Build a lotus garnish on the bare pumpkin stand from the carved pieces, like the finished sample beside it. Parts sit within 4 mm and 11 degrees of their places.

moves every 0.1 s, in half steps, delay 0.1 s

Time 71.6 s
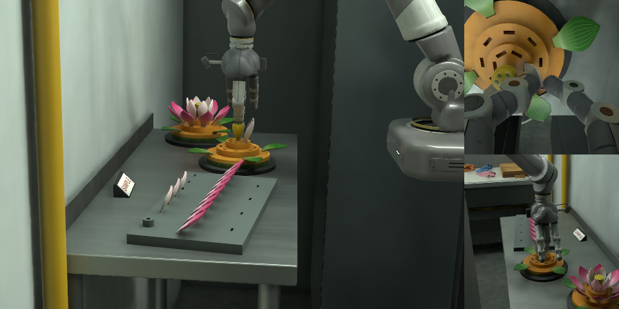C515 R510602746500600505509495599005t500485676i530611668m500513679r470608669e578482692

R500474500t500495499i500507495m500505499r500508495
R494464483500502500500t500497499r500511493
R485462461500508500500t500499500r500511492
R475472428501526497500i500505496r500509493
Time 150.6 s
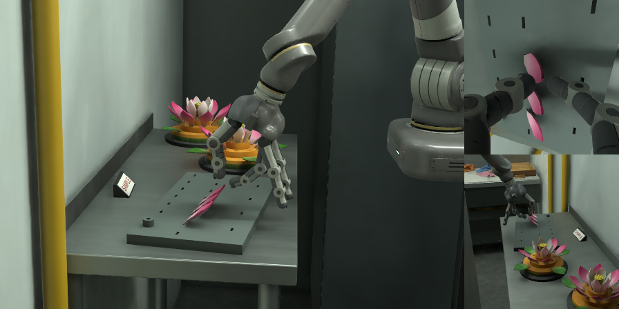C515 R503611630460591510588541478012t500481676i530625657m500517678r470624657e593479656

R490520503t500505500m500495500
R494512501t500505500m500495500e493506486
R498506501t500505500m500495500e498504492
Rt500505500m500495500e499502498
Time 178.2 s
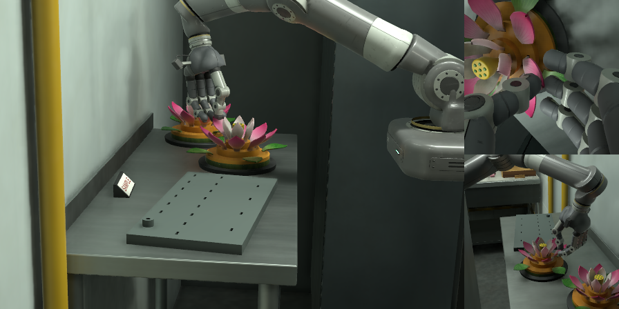C515 R494602753523594473442535574001t500488676i530510677m500512679r470510678e538522694

hold
hold
hold
R500500500
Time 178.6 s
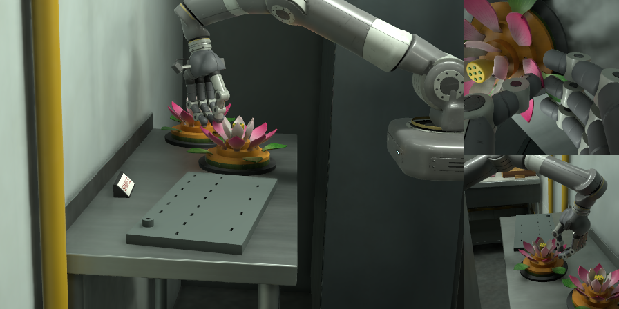C515 R493604753523594473442535574001t500488676i530510677m500512678r470510678e537523694

R500502500
R500508500
R500512500t500502500m500497499
R500508500t500501500m500499500
R500502500t500499500i500501500m500501500r500501500
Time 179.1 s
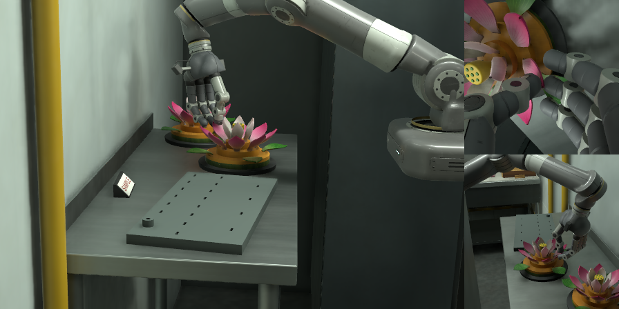C515 R493606753523594473442535574001t500487676i530510677m500512679r470510678e537524694

R498500501t500498500i500503500m500502500r500503500
R497498504t500496499i500504500m500503499r500504500
R496488504t500495500i500505500m500504500r500505500
R495476507i500503501m500504500r500505500
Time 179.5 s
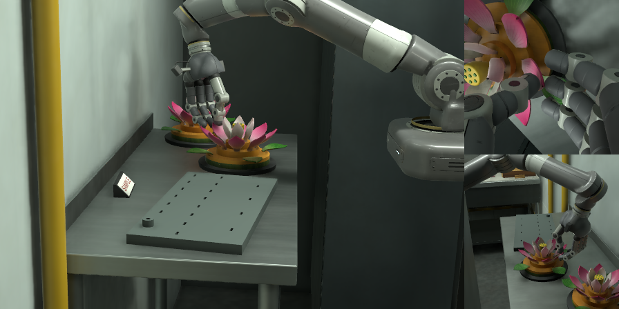C515 R493606753523594473442535574006t500485676i530513677m500514678r470513678e537524695

R492456511t500497500i500502501m500502500
R490436512t500496500i500504501m500503500r500504501e510488520
R495414507t500488500i500512501m500511500r500512501e516478519
R499400503t500480500i500520500m500519500r500519500e522468522
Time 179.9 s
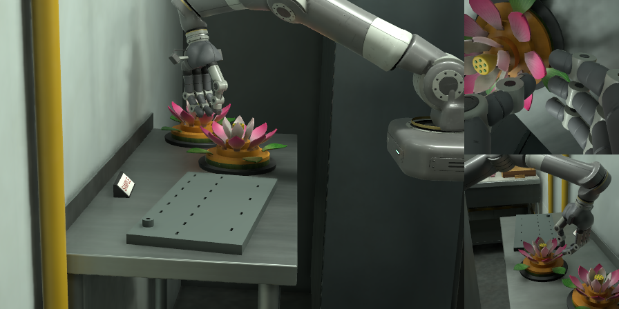C515 R491594755523594474442535574015t500480676i530518678m500518679r470518678e540520699

R502400499t500475500i500525500m500524500r500525500e524466521
R503412496t500475500i500524500m500523500r500523500
R502428495m500516500r500516500
R503444496m500509499
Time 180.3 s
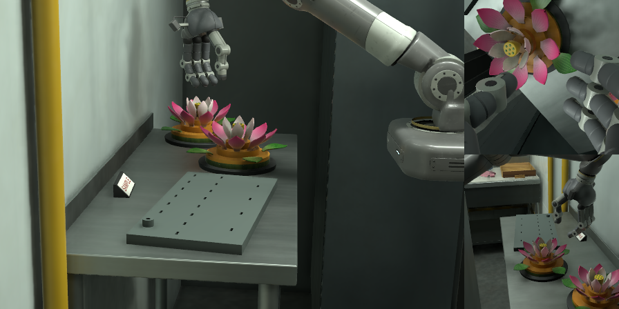C515 R491573755522594474442534574067t500454676i530545678m500545679r470545679e545513703

R504462498
R502476499
R500488500
hold
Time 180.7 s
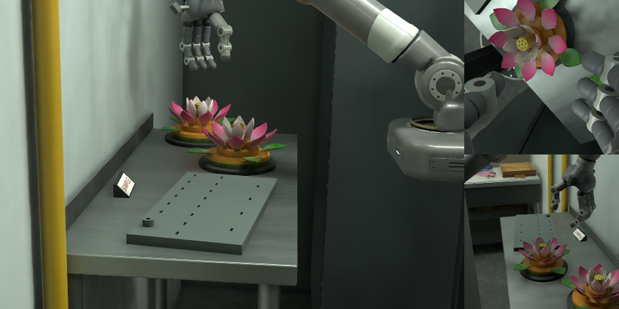C515 R492565755523594474442535574079t500448676i530550678m500551678r470550679e547511705

hold
hold
hold
hold
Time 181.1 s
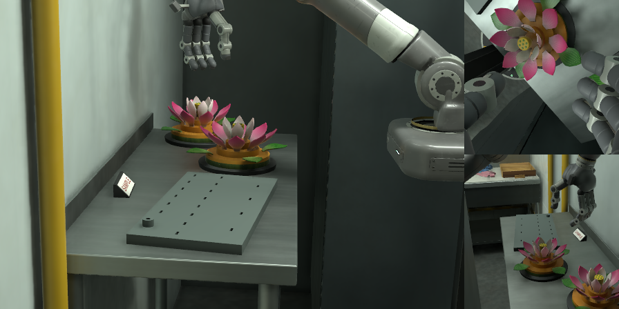C515 R492565755523594473442535574080t500448676i530550678m500551678r470550678e547511705

hold
hold
hold
hold
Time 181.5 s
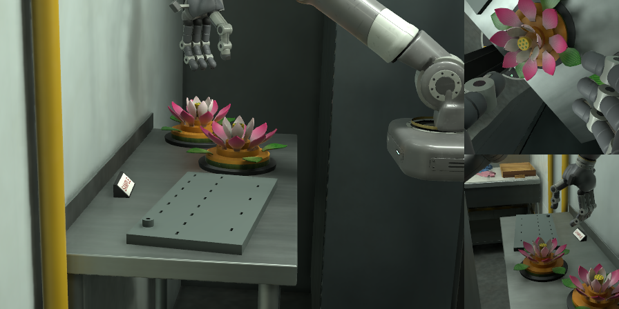C515 R492565755523594473442535574080t500448676i530550678m500551678r470550678e547512705

hold
hold
hold
hold
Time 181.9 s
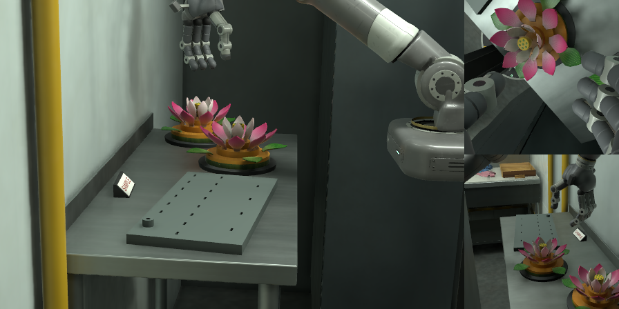C515 R492565755523594473442535574080t500448676i530550678m500551678r470550678e547512705

done
